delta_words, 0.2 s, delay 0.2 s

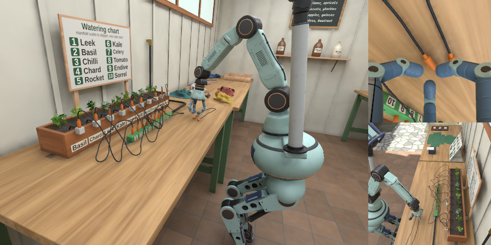R 90 382 1200, -10 99 -11, 15 -9 -98, 20, tips 0 -18 132, 15 9 132, -16 9 133. Base. Camera 418, 2 35 94, 100 -6 0

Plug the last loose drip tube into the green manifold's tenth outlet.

R left 3 down 18 away 3 tipaway 0 open 8t500496500i504502500m496502500
